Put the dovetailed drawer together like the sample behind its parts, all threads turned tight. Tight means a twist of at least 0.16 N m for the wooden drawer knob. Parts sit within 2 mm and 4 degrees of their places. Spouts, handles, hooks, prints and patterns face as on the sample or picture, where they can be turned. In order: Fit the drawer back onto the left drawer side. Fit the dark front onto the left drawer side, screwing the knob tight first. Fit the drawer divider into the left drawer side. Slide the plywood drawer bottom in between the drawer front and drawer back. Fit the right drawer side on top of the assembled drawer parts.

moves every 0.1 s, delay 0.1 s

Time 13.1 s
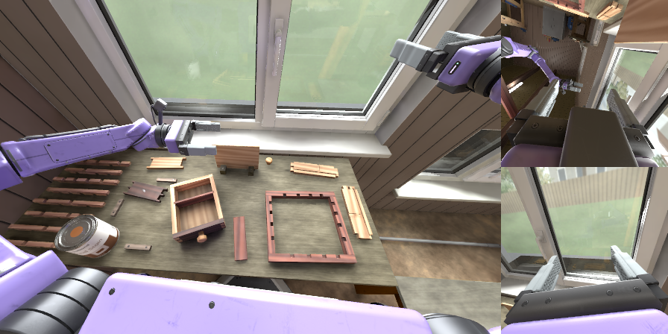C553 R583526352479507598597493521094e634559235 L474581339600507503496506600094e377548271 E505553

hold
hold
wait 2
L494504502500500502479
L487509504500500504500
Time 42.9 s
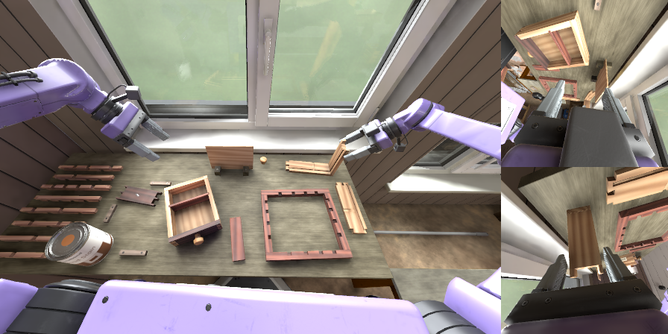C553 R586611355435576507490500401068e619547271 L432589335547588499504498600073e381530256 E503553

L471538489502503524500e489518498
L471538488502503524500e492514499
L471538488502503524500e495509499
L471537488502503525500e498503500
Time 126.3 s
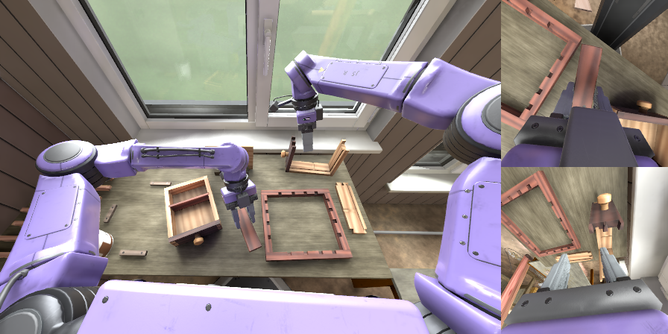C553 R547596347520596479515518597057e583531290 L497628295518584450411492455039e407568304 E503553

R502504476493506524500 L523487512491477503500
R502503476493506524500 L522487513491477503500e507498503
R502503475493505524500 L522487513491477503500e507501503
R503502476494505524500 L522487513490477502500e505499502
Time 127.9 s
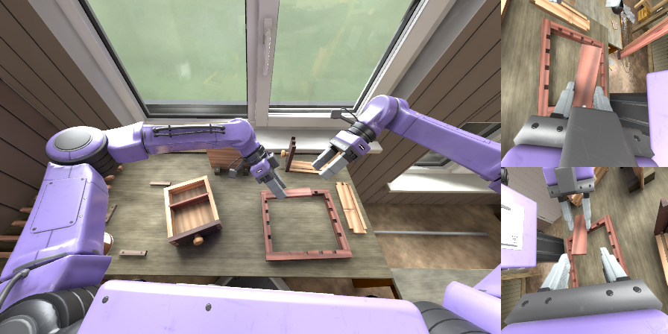C553 R550598321435567463502550587057e624555267 L526611313560568458491453412039e415562307 E503553

L510494507496489501500
L506497504
hold
hold
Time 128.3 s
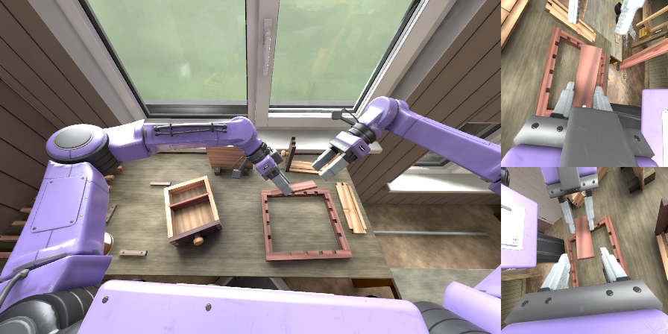C553 R550598321435566463501550587057e624555267 L529610314564567461499450413039e416560307 E503553

hold
R497502498
R494505496
R490510494
R487514493
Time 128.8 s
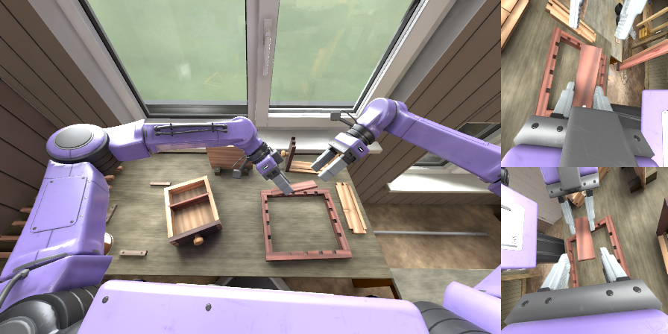C553 R549599320435566463501550587057e624555267 L529610314564567461500450413039e416560307 E503553

R485516491
R485515491
R488512493
R492508496
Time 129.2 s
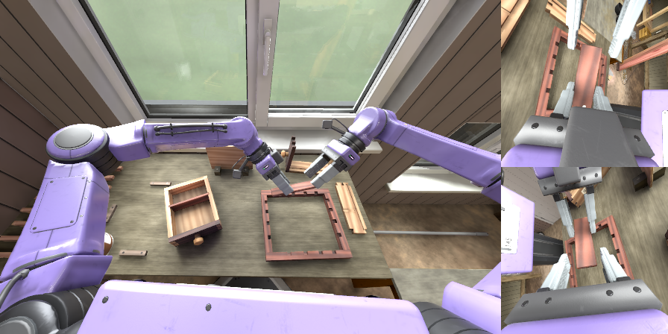C553 R544604318435566463501550587057e624557267 L529610314564567461499450413039e416560307 E503553

R496504498
R498502499
hold
hold
hold
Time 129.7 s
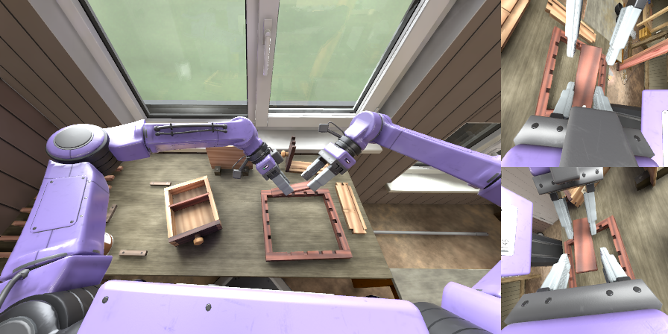C553 R543606317435566463501550587057e624557268 L529610314564567461499450413039e416560307 E503553

R500500500500500500460
R500500500500500500460
R500500500500500500460
R500500500500500500490
R500499500500500500490
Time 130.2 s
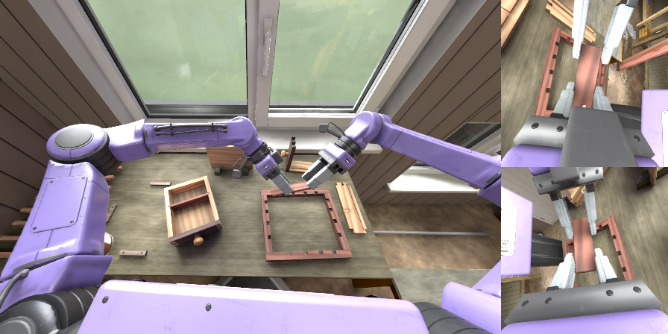C553 R543606317435566463501550587039e624557268 L529610314564567461499450413039e416560307 E503553

R500499500500500500490
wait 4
L500500500500500500517
hold
hold
hold
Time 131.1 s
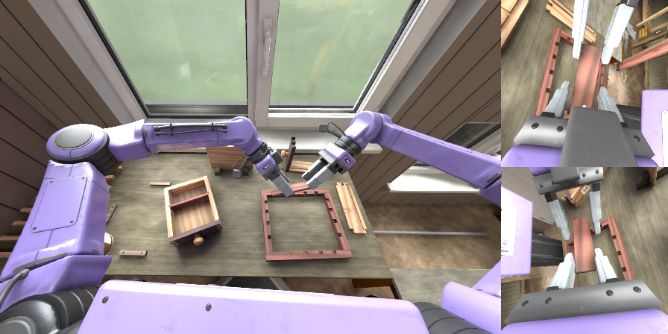C553 R543605317435566463501550587039e624557268 L529610314564567461499450413056e416560307 E503553

L498498501
L495495503
L490490506
L485485508500499500500
R500500501500499499500 L482481511498497500500
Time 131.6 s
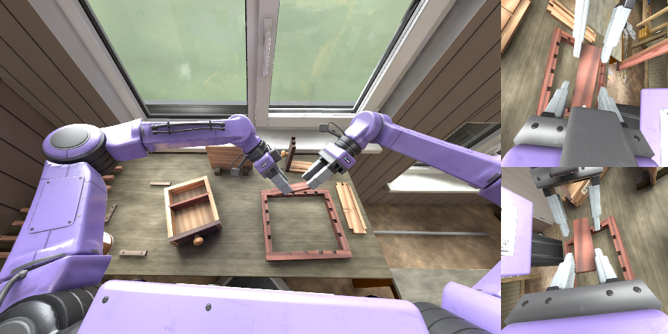C553 R543605317435566463501550587039e624557268 L526608316564567461500450413056e414559306 E503553

R501501503501499497500 L480479511497494500500
R503501507502498493500 L482481510494490501500
R506502512503498489500 L484486507492486502500
R509503517505497485500 L488490505490483502500
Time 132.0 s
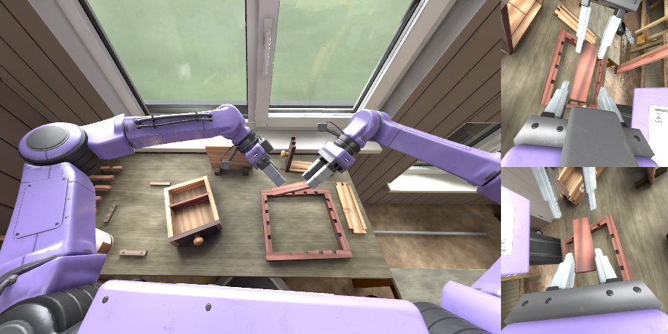C553 R543606318438569463502549587039e623556269 L521602319566565464506447416056e410557304 E503553

R511504521506496481500 L490493503489481502500e481495489
R512504524506496479500 L491494502488480502500
R513503525506496477500 L491494502488479502500
R513503526507496477500 L491494502488479502500
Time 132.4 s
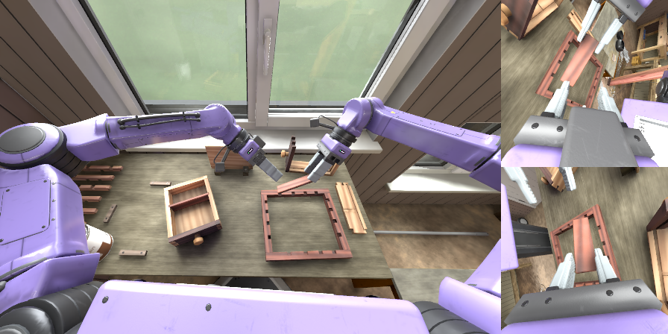C553 R547607325455582465508543590039e618551274 L518599320572563470525437426056e404555300 E503553

R513503526507495476500 L491494502488478502500
R513502526507495477500 L491495502488478503500
R514502526506495477500 L491495502488479503500
R514501526507495477500 L491495502488479502500
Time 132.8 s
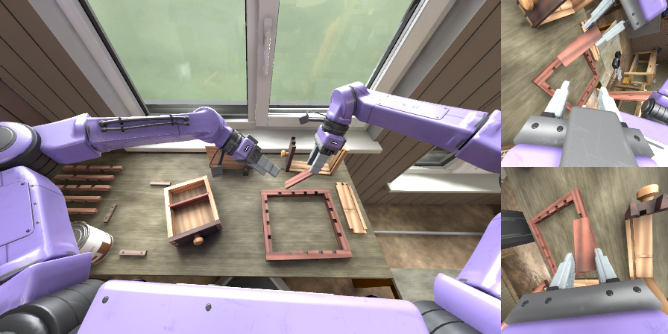C553 R551608333480593470513533593039e609544280 L515598321576562480543429444056e399551296 E503553

R514501526507495477500 L491495503487479502500
R514500526507495477500 L491495502487479502500
R514500526507495477500 L490495503488479502500e491485486
R514500526507496476500 L490495503488479503500e492483485
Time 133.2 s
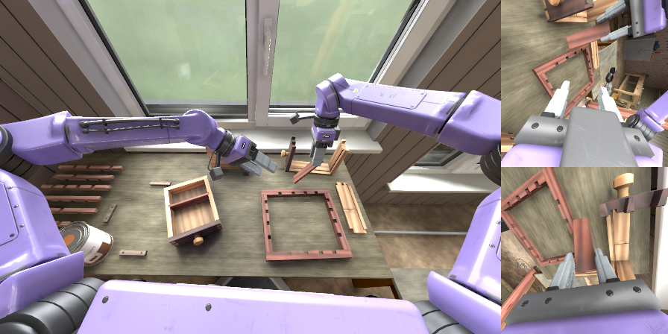C553 R556608343510597477515521597039e597537287 L511596322578561491556423469056e395545290 E503553

R514499527507496476500 L490496502488479503500
R513499527507495477500 L490496502489480503500
R513499526506495477500 L491496502490481502500
R513499525506495478500 L493496502492484502500
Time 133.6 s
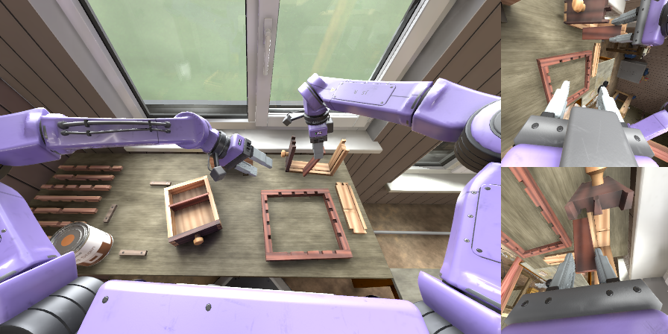C553 R561608352535592485514510598039e585535291 L508594323577563501563423493056e393538285 E503553

R511498523506496480500 L495497501493488501500
R509498519505496483500 L496498501495492501500
R506498514504497488500
R504499509502498492500
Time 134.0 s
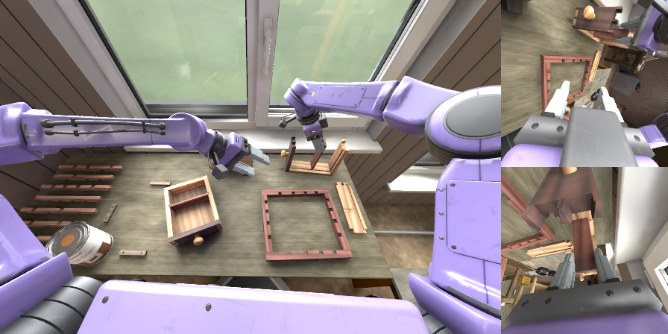C553 R564607358554584492511502599039e575535294 L507594323576564506564423505056e393534283 E503553

hold
hold
R501500500
hold
hold
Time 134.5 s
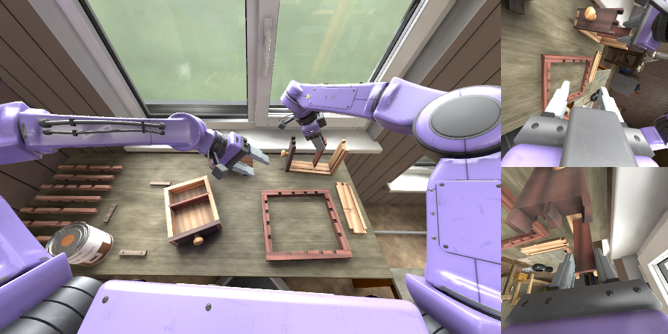C553 R565607360557582494510501599039e574535295 L507594323576564506564424505056e393534283 E503553

R500500500501500500500
hold
hold
hold
R500501500
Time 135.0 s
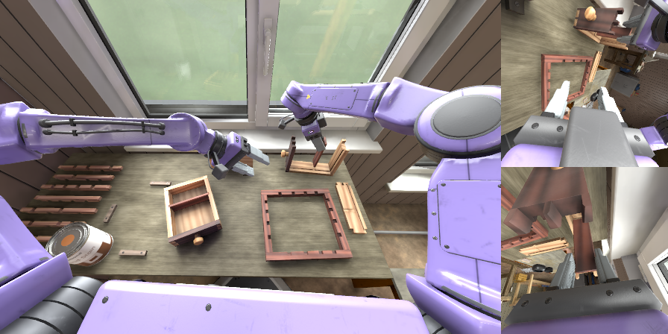C553 R565607360557582494510500599039e574535295 L507594323576564506564424505056e393534283 E503553

R500502500
R500505500
R500507500
R500509500
R501510500
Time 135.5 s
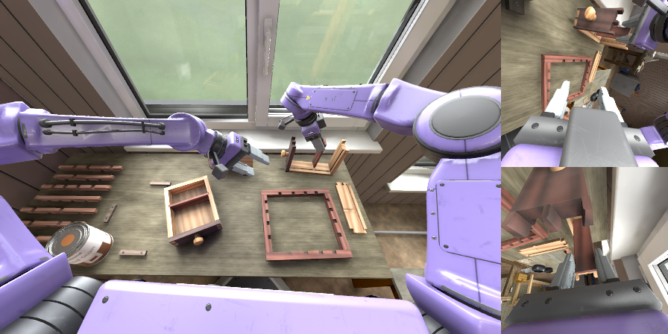C553 R565609360557582494510500599039e574535295 L507594323576564506564424505056e393534283 E503553

R501509500500500501500
R501507500
R501506500500500502500
R501507500
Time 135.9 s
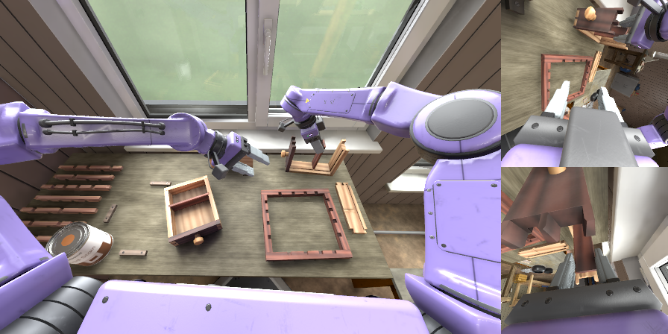C553 R565611360557582494510500599039e574537296 L507594323576564506564424505056e393534283 E503553

L501501501
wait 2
R501509500500500502500
R501511500500500503500
R502513500
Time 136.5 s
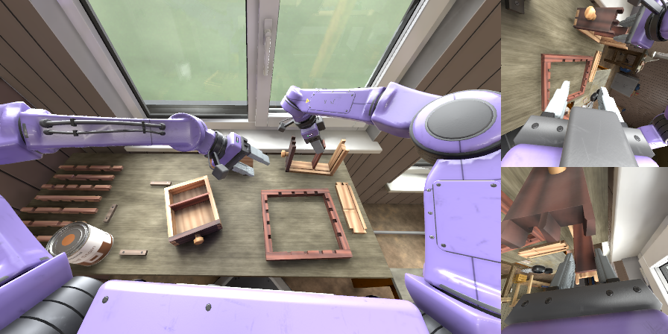C553 R565611360557582494510500599039e575537296 L507594323576564506564423505056e394534283 E503553

R503515500500500504500
R503517500500500504500
R503518499
R502517499
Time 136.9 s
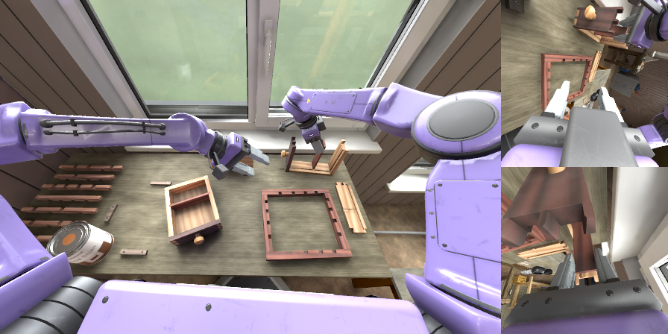C553 R566611361556583495510499599039e576537297 L507594323576564506564423505056e394534284 E503553

R502515499
R501511500498500502500
R501508500498500501500
R500506500498500500500
